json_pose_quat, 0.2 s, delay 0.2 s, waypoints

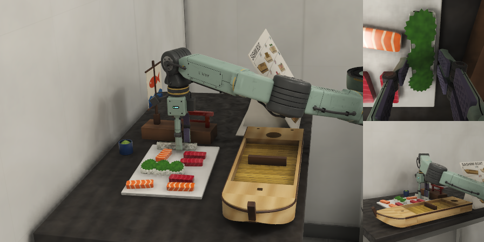R 764 105 35, 0 0 -100, 3 -100 0, 46. Base. Camera 377 1584 652, 23 -91 -34, -97 -23 -5
{"arm": {"position": [0.764, 0.105, 0.035], "rotation": [0.002, 1.000, 0.013, 0.002], "gripper": 0.046}, "base": [0.000, 0.000, 0.000]}

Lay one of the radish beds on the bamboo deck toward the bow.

{"arm": {"position": [0.764, 0.106, 0.032], "rotation": [-0.002, 1.000, 0.013, 0.002], "gripper": 0.033}}
